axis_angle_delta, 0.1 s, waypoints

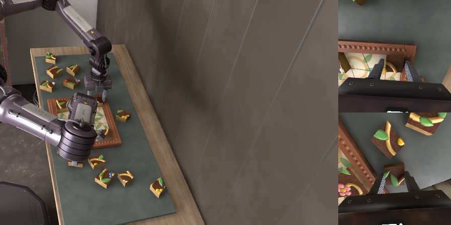R 347 -189 39, 0 0 -100, -41 -91 0, 47. L 507 107 51, 0 0 -100, 100 -8 0, 52. Base. Camera 96 -1156 1245, 40 63 -67, 91 -38 18

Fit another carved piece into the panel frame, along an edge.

right position: 0.0 0.0 2.0; rotation: -0.11 -0.20 0.97 0.6; gripper: 3.8
left position: 0.0 0.1 1.3; rotation: 0.03 -0.03 -1.00 1.0
base: 0.0 0.0 0.0
